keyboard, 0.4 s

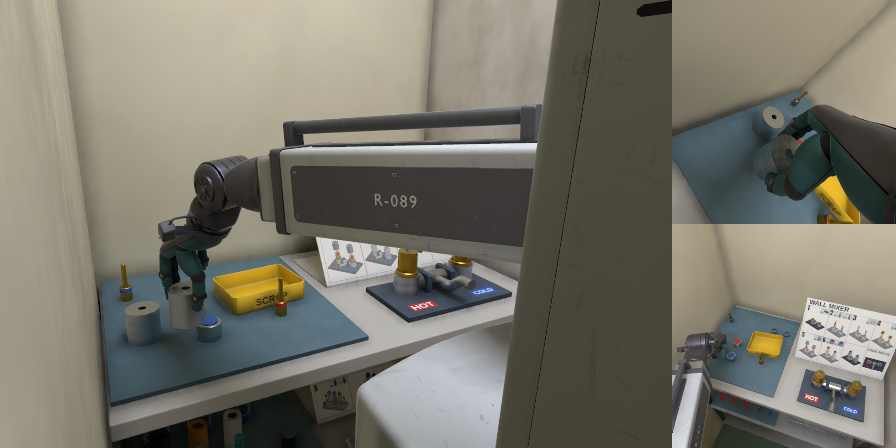R -238 326 687, 0 100 1, -75 0 66, 48, tips 15 14 122, 24 76 123, 6 78 123, -8 28 65, -17 31 57. Base. Camera 433, 1 28 96, 100 -2 0

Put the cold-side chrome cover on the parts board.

> a21 f43 s32 e1 x15
